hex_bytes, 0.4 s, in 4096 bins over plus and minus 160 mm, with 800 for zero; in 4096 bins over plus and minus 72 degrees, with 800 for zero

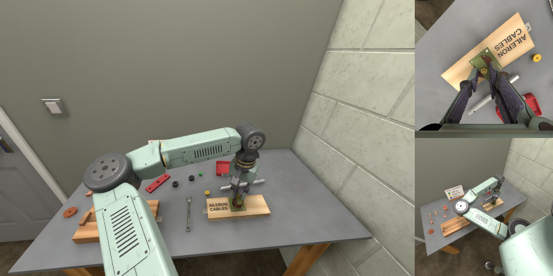R 120 461 371, 0 100 0, -84 0 54, 20. Base. Camera 548, 0 51 86, 100 0 0

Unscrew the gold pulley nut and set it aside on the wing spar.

7FB8027FD7FF800822FFC800800800
